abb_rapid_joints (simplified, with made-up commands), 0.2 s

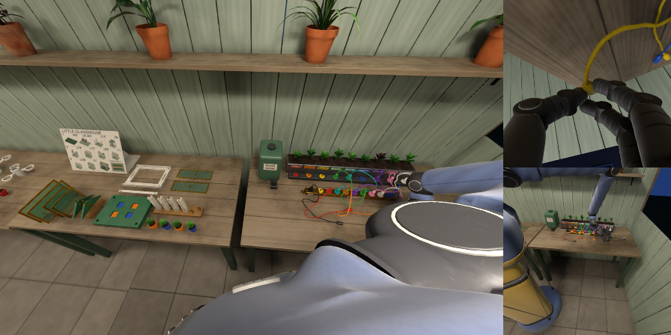R joints 53 102 -111 105 -68 -43 167, 41 -954 949, -46 -60 -66, 56 -77 32, 0, tips 0 -11 175, 15 16 179, -15 -1 172. Torso joints 921. Base. Camera 123 -43 1735, 61 -26 -75, -40 -92 -1
MoveAbsJ [52.5,102.2,-111.4,105.4,-68.4,-42.8,166.9], v10, fine, tool0;
g_MoveTo 0.0;
Set_thumb [0.0,-10.7,174.6];
Set_index [15.2,15.7,178.7];
Set_middle [-15.2,-0.6,172.4];
Set_torso [921.3];
Set_base [0.0,0.0,0.0];

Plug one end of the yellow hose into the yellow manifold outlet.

MoveAbsJ [51.0,101.9,-112.5,113.1,-66.0,-49.6,166.3], v400, fine, tool0;
Set_thumb [0.0,11.3,163.6];
Set_index [15.2,-13.4,164.7];
Set_middle [-15.2,-8.6,168.4];
